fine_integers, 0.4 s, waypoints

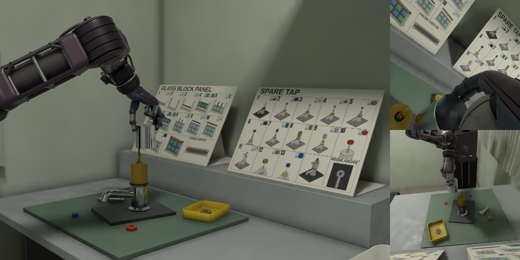R 547 -129 1068, 0 0 -100, 98 -19 0, 50, tips 12 8 105, 20 71 106, 5 71 105, -8 36 47, -18 35 43. Camera -186 -1143 1202, 67 74 -11, 74 -67 1
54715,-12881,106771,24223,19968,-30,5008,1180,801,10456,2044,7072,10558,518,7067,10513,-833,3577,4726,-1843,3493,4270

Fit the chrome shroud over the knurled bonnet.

55782,-8722,107171,24380,19876,8,3562,1322,2692,10247,1881,6158,10456,504,6039,10332,-841,3546,4750,-1817,3495,4267
